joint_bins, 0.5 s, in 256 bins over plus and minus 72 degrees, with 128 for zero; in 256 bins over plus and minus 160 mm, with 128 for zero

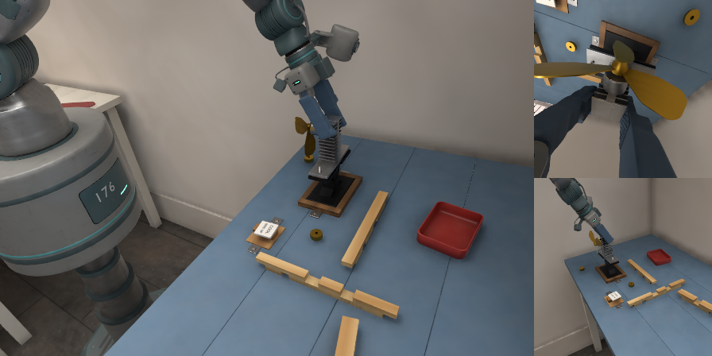R joints -22 42 101 -51 22 83, 664 179 982, 45 -13 -88, 27 96 0, 40. Torso joints 278. Base. Camera 733 -509 1340, -28 77 -58, 96 25 -12

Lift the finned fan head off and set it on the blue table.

128 127 128 130 129 126 64 128 128 128 128
